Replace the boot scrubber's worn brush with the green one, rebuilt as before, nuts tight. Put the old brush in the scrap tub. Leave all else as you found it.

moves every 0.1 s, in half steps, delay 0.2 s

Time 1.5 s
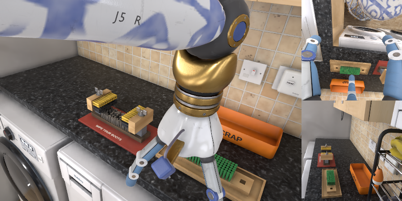C531 R518572309500600499448500585142t500418647i571541647m429541647e452501262

hold
R500494500
R500480500e500482500
R500464500e500464500
R500454500e500456500
R500454500e500458500
R500462500e500458500
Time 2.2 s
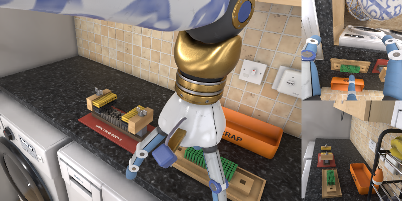C531 R518563309500600499448500585142t500418647i571541647m429541647e451495262

R500478500e501468502
hold
hold
hold
hold
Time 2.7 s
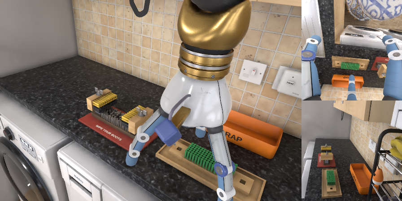C531 R518560309500600499448500585142t500418647i571541647m429541647e452489262

hold
B501502504
B503509515
B506518532
B508526547
B510533559
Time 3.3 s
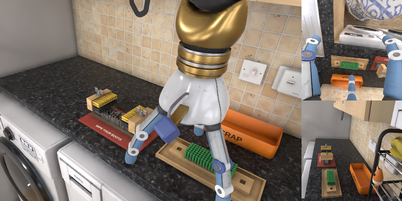C531 R515559316500600500444500583142t500418647i571541647m429541647e451489267

B511538566
B511539569
B511538568
B510534561
B509528550
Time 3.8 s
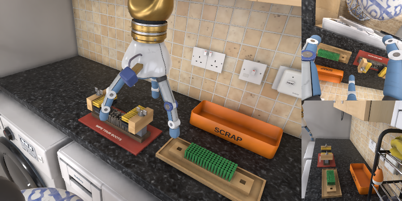C531 R496560348500600499427500569142t500418647i571541647m429541647e443489288

B507521537
B504511520
hold
hold
hold
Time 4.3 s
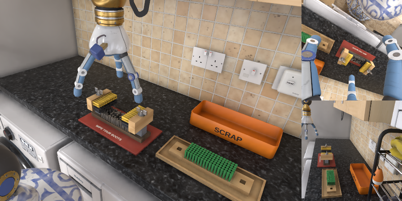C531 R481560367500600499419501558142t500418647i571541647m429541647e438489298

hold
E498501
E482506
E452516
E419527
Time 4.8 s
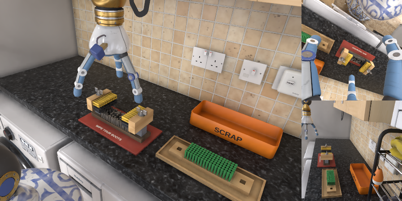C531 R481559366500600499419500558142t500418647i571541647m429541647e438489297

E395535
E389538
E402534
E433523
hold
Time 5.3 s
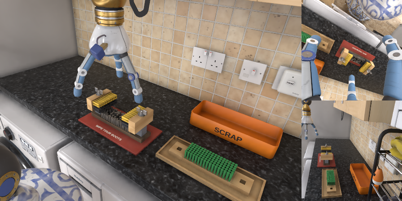C531 R481560366500600499419500558142t500418647i571541647m429541647e438489297

hold
hold
hold
hold
hold
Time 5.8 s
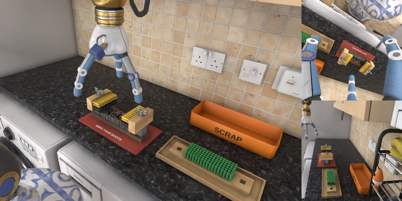C531 R481559366500600499419500558142t500418647i571541647m429541647e438489297

R507502513500502500500t500501500i499500500m501500500
R516508527500506500500t500507500i494497500m506497500
R526524548500512500500t500512500i490494500m510494500
R536538563500516500500t500511500i491494500m509494500
R542548574501518499500t500508499i491495499m509495499
R543556579501518499500t500506500i491495500m509495500
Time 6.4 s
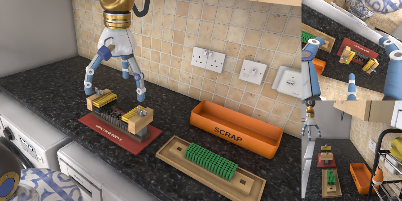C531 R486564376499600499423500564125t500430647i561535647m439535647e441489309

R542560577501518499500t500505500i490495500m510495500
R541564573501518499500t500506500i490494500m510494500
R535570562503516497500t500507500i490494500m510494500
R529572551504512499500t500508500i490494500m510494500
R517560531503506500500t500508500i490494500m510494500
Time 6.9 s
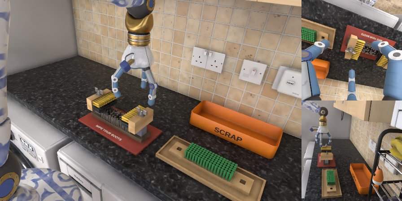C531 R498583397500600499435501576093t500441647i545526647m455526647e449494334

R507546513501504499500t500508500i490494500m510494500
R500526503t500508500i491494500m509494500
Rt500508500i495497500m505497500
Rt500511500i496498500m504498500
Rt500512500
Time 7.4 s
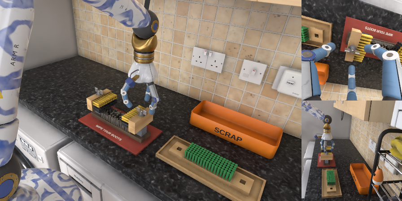C531 R499592400500600500437500578067t500452647i533519647m467519647e452497340

Rt500507499i489494497m511494497
R499500501t500501500i499500500m501500500
R486502506t500501500i502501500m498501500
R472506512
R472512512t500502500
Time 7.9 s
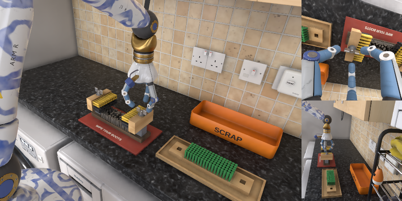C531 R498592400500600500438500578054t500462647i529517646m471517646e452497340

R479520507
R490526504
R499526501
R510518504
R520506508501500501500
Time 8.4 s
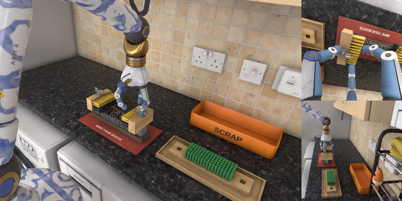C531 R493597402500600500437500578056t500464647i531518646m469518646e451498342

R521500510
R517500511
hold
hold
hold
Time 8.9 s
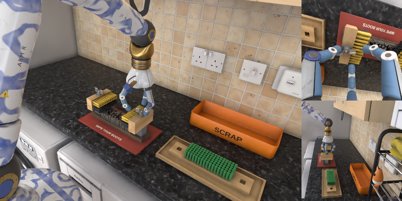C531 R497598404499600500438500578056t500464647i531518646m469518646e453500345

R503498511
R506498523499498499500
R502500530
R490500530
R479498524
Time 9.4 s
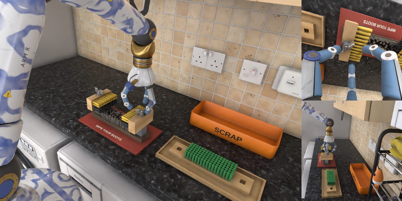C531 R498598408500600499437500578057t500462647i531518646m469518646e454502348

R471498516t500503499
R466500503t500504499
R465500491t500505499
R470500476t500505499
R481498468t500503500
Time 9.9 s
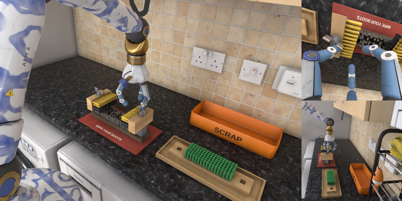C531 R491598411501600500436501577055t500465646i531518646m469518646e451501348

R498498465
R511500466t500498501
R524500473t500495501
R532500484t500494501
R534500500t500493501e507508513
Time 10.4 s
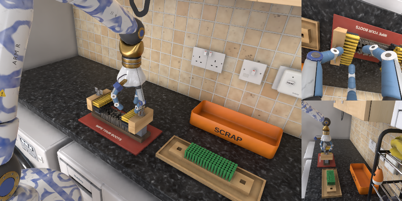C531 R492598403500600500437500577052t500469646i531518646m469518646e451498343

R533500512t500493501
R524500524t500495501
R515498531t500497501
R499498533
R486500531t500502500
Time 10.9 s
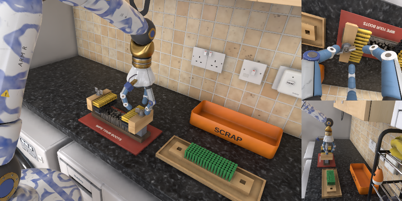C531 R498598407500600499437500578058t500460647i531518646m469518646e453501347

R476500522
R469500512t500505499
R466500498t500506499
R467500485t500507499
R473500471t500506499
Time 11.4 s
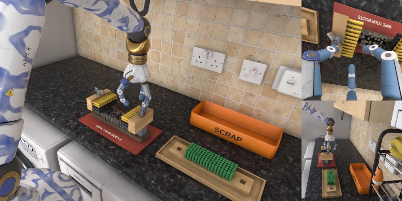C531 R493598412501600500437500577058t500461647i531518646m469518646e451502349

R484498465
R501500465t500499500
R515500467t500497501
R528500477t500495501
R534500488t500494501
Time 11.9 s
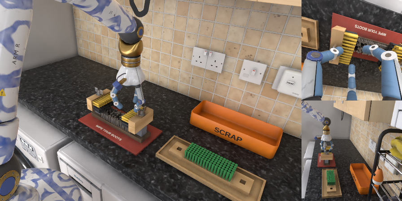C531 R490598404500600500437500577052t500469646i531518646m469518646e450498343

R534500502t500493501
R531498517t500494501
R522498527
R509500534
R493500533
